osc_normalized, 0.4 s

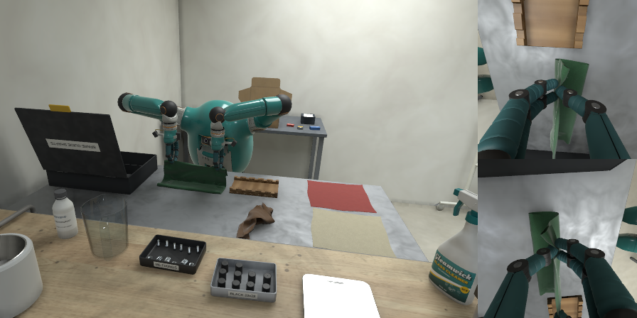R 494 -104 111, -4 0 -100, -100 -1 4, 0, tips 0 -8 146, 12 4 146, -12 5 148. L 497 108 100, -4 0 -100, 100 1 -4, 0, tips 0 6 146, 12 -7 147, -12 -6 147. Base. Camera 1723 395 621, -92 -15 -36, -17 99 3

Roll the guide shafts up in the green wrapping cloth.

[0.155, 0.003, -0.023, 0.001, 0.056, 0.001, 1.00, 0.000, 0.000, 0.000, 0.000, 0.000, 0.000, 0.000, 0.000, 0.000, 0.134, 0.002, -0.019, 0.001, 0.060, -0.001, 1.00, 0.000, 0.000, 0.000, 0.000, 0.000, 0.000, 0.000, 0.000, 0.000, 0.000, 0.000, 0.000]
